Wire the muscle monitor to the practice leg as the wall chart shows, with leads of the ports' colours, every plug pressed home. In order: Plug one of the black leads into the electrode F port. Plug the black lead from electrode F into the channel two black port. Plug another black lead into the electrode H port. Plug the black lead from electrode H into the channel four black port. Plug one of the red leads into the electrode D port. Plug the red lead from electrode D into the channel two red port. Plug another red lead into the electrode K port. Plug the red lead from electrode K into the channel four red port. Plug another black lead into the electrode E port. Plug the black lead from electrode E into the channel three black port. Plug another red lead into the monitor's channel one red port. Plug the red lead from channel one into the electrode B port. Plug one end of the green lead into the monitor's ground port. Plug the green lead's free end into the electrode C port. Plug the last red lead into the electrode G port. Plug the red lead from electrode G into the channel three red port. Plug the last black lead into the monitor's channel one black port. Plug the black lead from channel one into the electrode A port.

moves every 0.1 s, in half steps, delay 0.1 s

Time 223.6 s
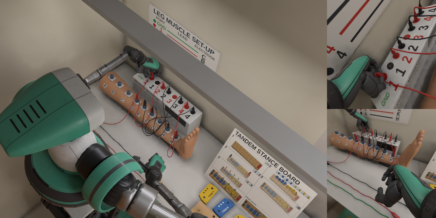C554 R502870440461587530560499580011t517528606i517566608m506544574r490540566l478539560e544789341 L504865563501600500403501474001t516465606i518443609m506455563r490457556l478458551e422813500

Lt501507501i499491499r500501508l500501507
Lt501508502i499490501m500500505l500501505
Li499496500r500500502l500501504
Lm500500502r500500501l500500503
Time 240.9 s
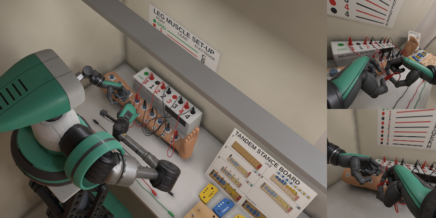C554 R471863510474574562565466568001t518534607i518555609m507544567r490540560l479540554e519813400 L467860515535557426410500457012t518472607i518434608m506457574r490461564l478461558e371838480

R490484515494498497500t502522486i505479484 L491516489r500499501
R479464532489498493500t503522486i505478484m500501498e503476551 L480536478r500499501
R467442553481496488500i505478483m500501498r499501499l500501499e498460584 L467554467
R459430570473494485500t503523485e488448607 L463560464
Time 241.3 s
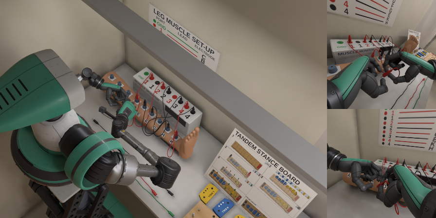C554 R469860513475577559563467570001t517534607i519555609m507544564r490541558l479541552e519812404 L465864513535557426410500457011t518472607i518434608m506457574r490460566l478461560e369839478

R456426582469494485500e475442616 L470548473
R461432591468494483500r500501499e461438617 L483528484
R472442600468494483500e445436613 L495512491
R488468601468494483500e434442600 L498502498
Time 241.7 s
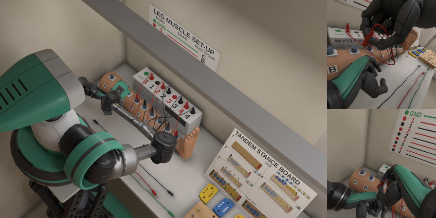C554 R461847529482589542558475578001t517534607i518555610m507545563r490542557l478542551e514801427 L460873507535557426410500457011t518472607i518434608m506457574r490460566l478461560e365839472

R504502599469494485500
R516534582471494485500
R520554558477496488500e427506543
R517554534485498490500e444522523
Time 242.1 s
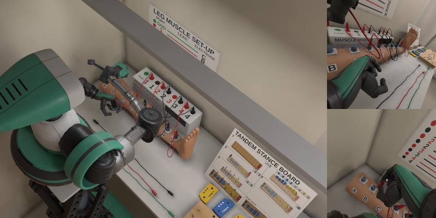C554 R461846547490598520552488585001t517534607i518555610m507545563r490542556l478542551e500792445 L459874507535557426410500457011t518472607i518434608m506457574r490460566l478461560e365838471

R513542515492500495500
R508522505498500498500
R504510498
hold
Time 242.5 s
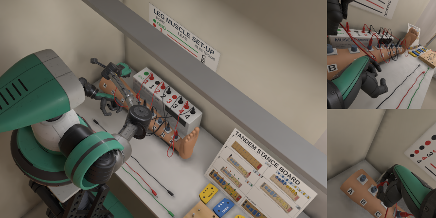C554 R463854552494599512550493586001t517534607i518555610m507545563r490542556l478542551e491795448 L459874507535557426410500457011t518472607i518434608m506457574r490460566l478461560e365839471

hold
hold
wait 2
L502498498
hold
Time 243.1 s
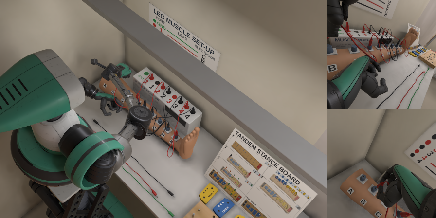C554 R464854552494599512550492586001t517534607i518555610m507545563r490542556l478542551e491795448 L459874507535557426410500457011t518472607i518434608m506457574r490460566l478461560e365839471

hold
hold
R498506502t504525483i506476480r500501499
R498512502502500500500
R500514502t504526482
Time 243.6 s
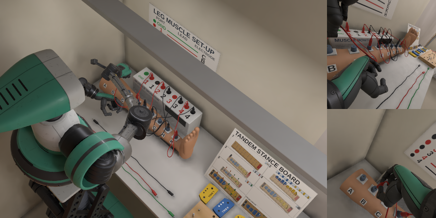C554 R464855552494599512550492586001t517534607i518555610m507545563r490542556l478542551e491795448 L460874507535557426410500457011t518472607i518434608m506457574r490460566l478461560e365839471

R504510502502500500500i506475479
R504506502
R502506500
R502508500
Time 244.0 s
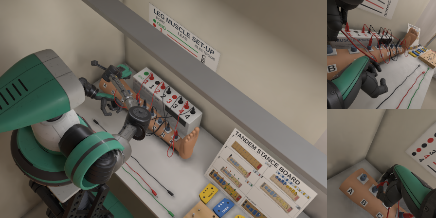C554 R464857552494599513550491586001t517534607i519555610m507545563r490543556l478542551e490796448 L460874507535557426410500457011t518472607i518434608m506457574r490460566l478461560e365839471

R500510500
R500510500
R500512500
R500512500
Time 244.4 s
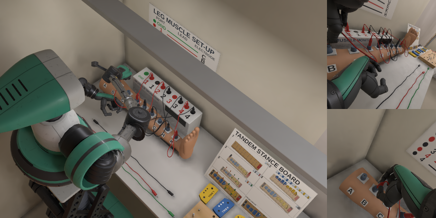C554 R464858552494599514550491586001t517534607i519555610m507545563r490543556l478542551e490797448 L460874506535557426410500457011t518472607i518434608m506457574r490460566l478461560e365839471

hold
hold
R500514500
R500522500
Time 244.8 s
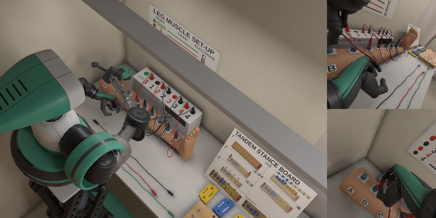C554 R464859552494599514550491586001t517534607i519555610m507545563r490543556l478542551e490797448 L460874506535557426410500457011t518472607i518434608m506457574r490460566l478461560e365839471

R500528500
R500534500
R500530500
R500524500
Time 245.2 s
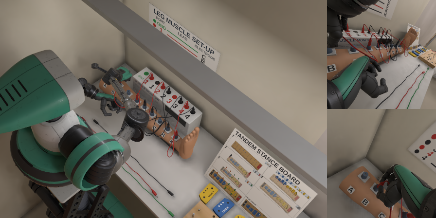C554 R464861552494599514550490586001t517534606i519555610m507545563r490543556l478542551e489798448 L459873506535557426410500457011t518472607i518434608m506457574r490460566l478461560e365839471

R500516500e492514495
R500510500e495516493
R500508500
hold
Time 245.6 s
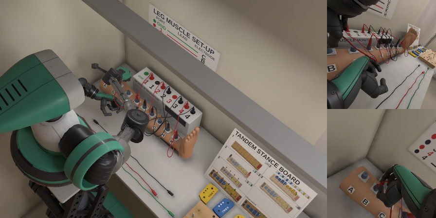C554 R464861552494599514550491586001t517534606i519556609m507545563r490543556l478542551e488800447 L459873506535557426410500457011t518472607i518434608m506457574r490460566l478461560e365838471

hold
R500506502t504525484i506475481
Rt503518489i504482486m500500502r500499502l500500501
Rt501506496i501497494m500499506r500499504l501497503
R500504500t500495499i499509498m500497509r500497507l501498507
R500492500t501493501i499510499m500498506r500498507
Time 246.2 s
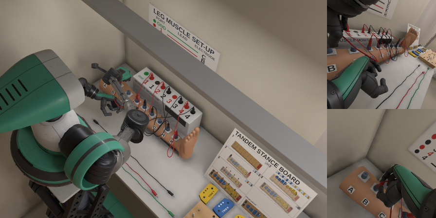C554 R464861552494599514550491586001t517535606i519556609m507544565r490542558l478541552e488800447 L460873506535557426410500457011t518472607i518434608m506457574r490460566l478461560e365838471

R500474500t500492502i498510501m500500502r500499505l500500504
R501446494t500496501i499504500m499502504
R499426486500498500500t500499500r500500502l500500501
R505412472500496502500t500501499i500499500l500500501
